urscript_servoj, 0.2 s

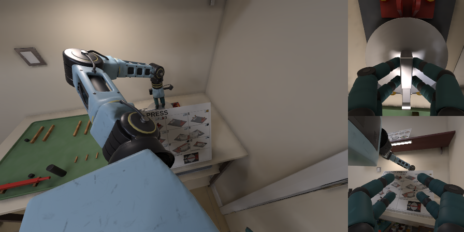R joints 54 53 -120 107 27 73 96, 244 -40 970, -7 86 50, 100 5 5, 36, tips 19 -26 131, 19 26 131, -19 26 131, -19 -27 131. L joints 52 115 -76 96 -76 68 -120, 262 621 931, 0 0 -100, -17 -99 0, 12, tips 19 15 130, 19 -14 130, -19 -14 130, -19 15 130. Torso joints 712. Base. Head 63 46. Camera 89 75 1413, 31 62 -72, 89 -45 0
servoj([0.9362, 0.9164, -2.0931, 1.8678, 0.4731, 1.2785, 1.6767]) # right
rq_move(172) # right
set_thumb([0.019, -0.026, 0.131]) # right
set_index([0.019, 0.026, 0.131]) # right
set_middle([-0.019, 0.026, 0.131]) # right
set_ring([-0.019, -0.027, 0.131]) # right
servoj([0.9062, 2.0050, -1.3254, 1.6707, -1.3297, 1.1855, -2.0866]) # left
rq_move(227) # left
set_thumb([0.019, 0.015, 0.130]) # left
set_index([0.019, -0.014, 0.130]) # left
set_middle([-0.019, -0.014, 0.130]) # left
set_ring([-0.019, 0.015, 0.130]) # left
set_torso([0.712])
set_base([0.000, 0.000, 0.0000])
set_head([1.1008, 0.7984])

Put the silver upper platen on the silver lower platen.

servoj([0.9351, 0.9170, -2.0938, 1.8670, 0.4718, 1.2814, 1.6757]) # right
rq_move(171) # right
servoj([0.8932, 1.9891, -1.3555, 1.6723, -1.3401, 1.1402, -2.0765]) # left
rq_move(254) # left
set_thumb([0.019, -0.014, 0.113]) # left
set_index([0.019, 0.027, 0.100]) # left
set_middle([-0.019, 0.026, 0.101]) # left
set_ring([-0.019, -0.024, 0.102]) # left
set_base([0.000, 0.000, 0.0001])
